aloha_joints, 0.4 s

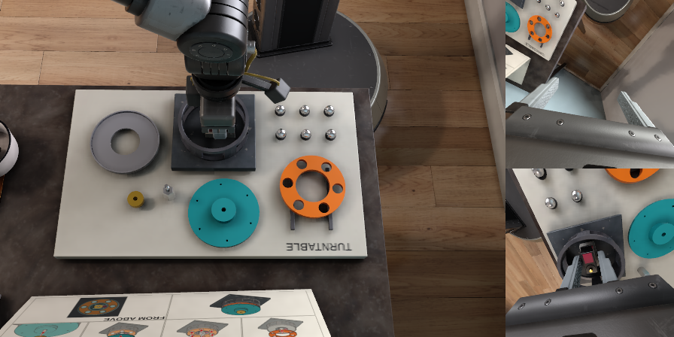R joints 98 43 -125 123 -62 -11 -93, 409 -303 815, 0 0 -100, 98 -21 0, 30. L joints 139 -4 -146 86 -32 52 -167, 566 79 1103, 0 0 -100, -17 98 0, 110. Torso joints 706. Camera 782 -359 1564, -35 11 -93, 21 98 3
[2.418, -0.070, -2.541, 1.501, -0.560, 0.905, -2.914, 1.00, 1.707, 0.758, -2.180, 2.151, -1.081, -0.184, -1.615, 0.28, 0.706]

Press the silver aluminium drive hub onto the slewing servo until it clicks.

[2.419, -0.071, -2.540, 1.501, -0.560, 0.905, -2.914, 1.00, 1.762, 0.775, -2.164, 2.178, -1.116, -0.136, -1.592, 0.28, 0.706]
